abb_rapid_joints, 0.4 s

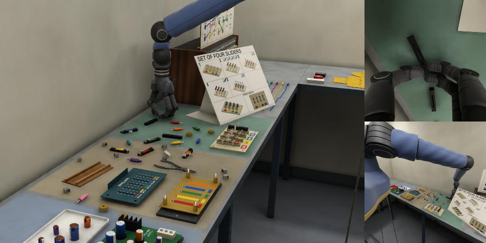R joints 65 69 -96 61 -60 6 -43, 637 -860 852, -1 1 -100, -60 80 1, 4, tips 0 -15 158, 15 13 160, -15 9 159. Torso joints 925. Base. Camera 902 998 1465, -18 -93 -32, -98 18 2
MoveAbsJ [64.9,69.4,-96.3,61.2,-59.7,6.1,-42.9], vmax, fine, tool0;
g_MoveTo 3.6;
Set_thumb [0.0,-15.1,158.4];
Set_index [15.2,13.3,160.3];
Set_middle [-15.2,8.7,158.6];
Set_torso [925.3];
Set_base [0.0,0.0,0.0];

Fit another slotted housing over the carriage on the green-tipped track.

MoveAbsJ [66.0,70.5,-95.8,62.9,-61.1,5.4,-42.7], vmax, fine, tool0;
g_MoveTo 0.0;
Set_thumb [0.0,-11.8,156.1];
Set_index [15.2,9.2,158.3];
Set_middle [-15.2,8.2,158.3];
